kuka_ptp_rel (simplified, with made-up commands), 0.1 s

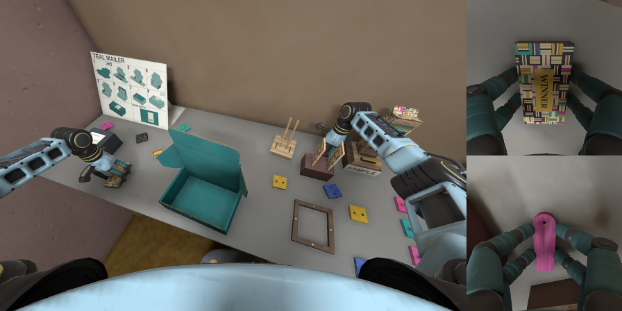R joints 59 45 -60 52 70 -84 40, 553 -415 835, -4 3 -100, 80 -60 -5, 21, tips 19 -18 130, 19 19 130, -19 19 130, -19 -18 130. L joints 46 77 -64 87 81 -73 -85, 435 477 838, 0 0 -100, 8 100 0, 52, tips 19 34 131, 19 -34 131, -19 -34 131, -19 34 131. Torso joints 717. Base. Head 0 54. Camera 127 1 1406, 58 0 -81, 0 -100 0

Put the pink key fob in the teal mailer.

R: PTP_REL {A1 0.45, A2 0.67, A3 0.24, A4 1.16, A5 0.12, A6 -1.01, A7 0.43}
R: GRIP(6.9)
L: PTP_REL {A1 1.12, A2 1.09, A3 0.96, A4 1.29, A5 0.66, A6 -2.09, A7 0.17}
L: GRIP(36.8)
